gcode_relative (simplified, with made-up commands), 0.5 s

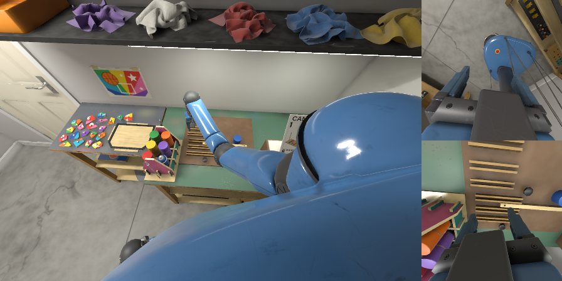R 616 -210 1015, 0 0 -100, -28 -96 0, 68. L 171 220 885, 0 0 -100, 5 -100 0, 94. Base. Head -28 58. Camera 91 -32 1741, 47 -25 -85, -47 -88 0

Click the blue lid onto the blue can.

T1 G91 G1 X-5.3 Y-55.0 Z-45.5 A-0.1 B-0.1 C-4.4 S70.4
